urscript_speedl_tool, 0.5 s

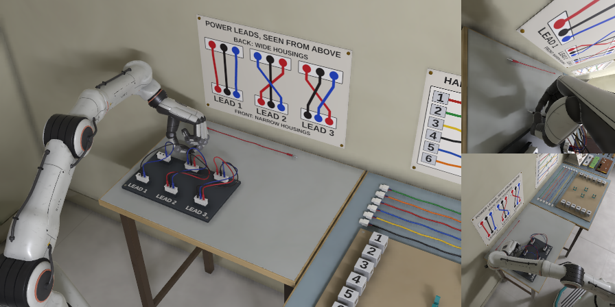R -198 1228 1479, 4 89 -45, 99 3 15, 0, tips 24 55 155, 26 76 158, 9 61 105, -14 57 93, -30 55 85. Base. Camera 2030, -4 64 77, 100 6 0

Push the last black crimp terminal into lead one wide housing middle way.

speedl(in_tool([0.000, 0.000, 0.000, 0.00, 0.00, 0.00]), a=5)
rq_move(255)
set_thumb([0.002, 0.012, -0.009])
set_index([0.004, -0.014, -0.011])
set_middle([0.001, -0.001, -0.010])
set_ring([0.000, 0.000, -0.007])
set_little([0.001, 0.001, -0.006])
set_base([0.000, 0.000, 0.000])
